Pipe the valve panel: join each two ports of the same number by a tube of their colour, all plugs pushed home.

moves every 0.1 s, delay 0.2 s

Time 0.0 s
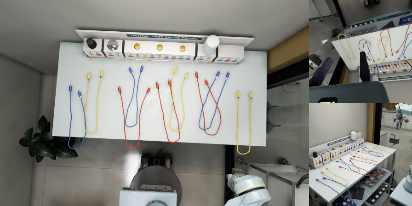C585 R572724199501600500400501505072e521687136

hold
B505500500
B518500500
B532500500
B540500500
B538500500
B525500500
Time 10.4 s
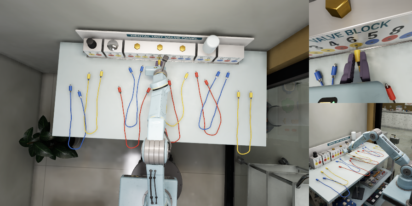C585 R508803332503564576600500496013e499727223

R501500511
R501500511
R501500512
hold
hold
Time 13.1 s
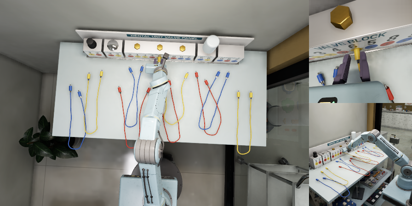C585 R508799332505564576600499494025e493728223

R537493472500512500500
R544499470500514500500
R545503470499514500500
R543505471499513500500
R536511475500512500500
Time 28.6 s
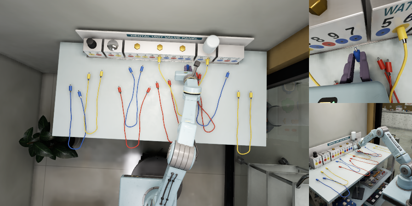C585 R545803325504564576600500495014e525725219

R500500503
R501500501
hold
hold
hold
R500501496
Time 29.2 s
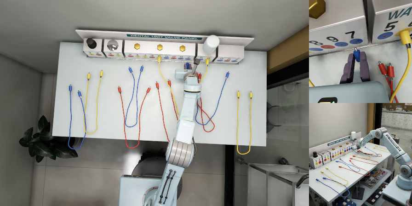C585 R546803327503564576600500496014e524727221

R500502491
R500502487501501500500
R498503485e514492489
R499506484e492491496
R497510485e479494502
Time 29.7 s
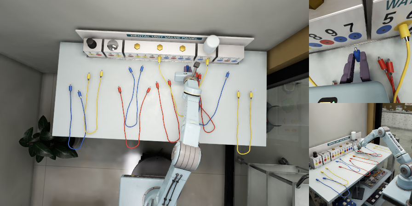C585 R546804322504564577600500495014e531725217

R500512487e480498504
R501512493e487502505
R500511499
R500512502
R500510504
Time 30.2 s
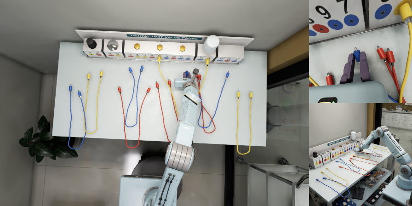C585 R545810317503564577600500496014e523724219

R500509504
R500508503
R500506501
hold
hold
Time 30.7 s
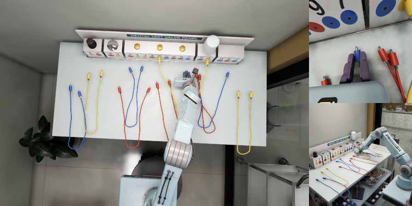C585 R545812318503564577600500496014e522726221

R501504500499500500510
R501504500499500500507
hold
R501499500
hold
hold
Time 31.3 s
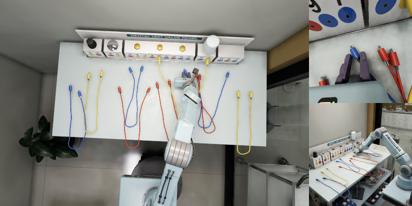C585 R545813318503564577600500496021e523727221

hold
hold
hold
hold
R499500501500498500503
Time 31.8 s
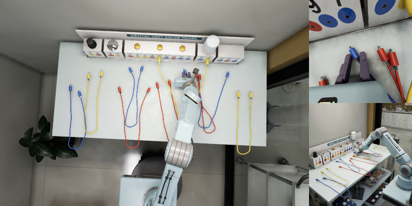C585 R546813318503564577600500496021e523727221

R499500502500495500500
R499501502500490500500
R498501503500487500500
R499500504500485500500
R498501504500483500500
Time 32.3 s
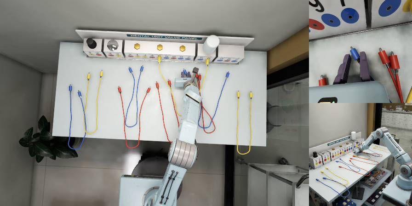C585 R545813319497564577600500504024e528727220

R499501503500484500500
R498501502500485500500
R498500501500489500500
R500501501500493500500
R499501500
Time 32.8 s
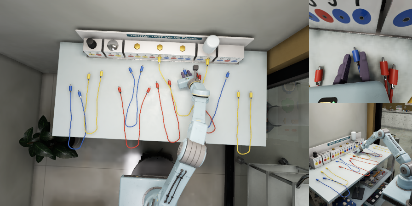C585 R544814321476564573595500532024e537733220

R499500500
hold
hold
R500500500500500500476
hold
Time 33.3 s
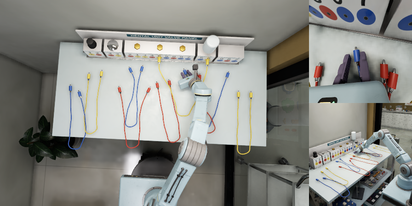C585 R544814321471564571593500538024e537734221

hold
hold
hold
hold
hold
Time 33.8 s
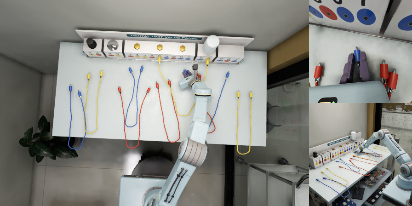C585 R544814321471564571592500538014e537734221

hold
R500498500
R500495500500502500500
R501490501500505500500
R501487502499508500500
R501485502499512500500
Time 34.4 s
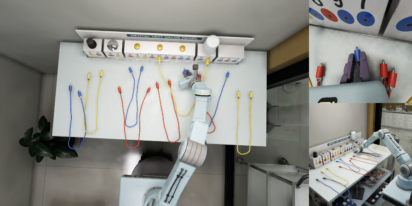C585 R544812321473564572593500536013e537733220

R502484503500516500500
R502486504500517500500
R502488506499517500500
R501492508500514500500
R501496509500511500500
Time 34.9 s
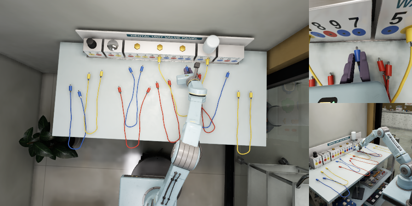C585 R545804323494565576600500507013e527726219

R502501508500507500500
R500501507500503500500
R501500504
R500500502500501500500
hold
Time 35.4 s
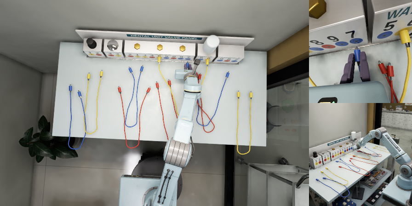C585 R546803327503565576600501496013e522727221

R500501500
hold
hold
R500500501
R500500503
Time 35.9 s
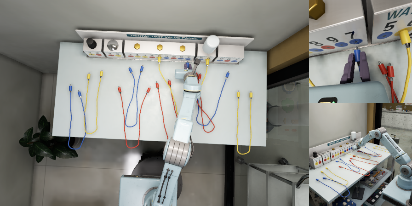C585 R546803327503565576600500495013e521727222

R500500505
R500500507499500499500
R501500508
R499500510501500500500
R500501509
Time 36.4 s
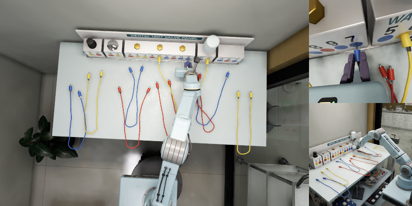C585 R546803330504565576600500495013e519729223

R500500512
R499501513501500500500
R499501513502500500500
hold
hold
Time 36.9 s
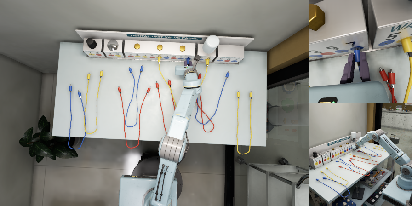C585 R546803331503565576600500496013e517732226

R499501509
R499501504501500500500
R500501501500500500500
R500501499499500500500
hold
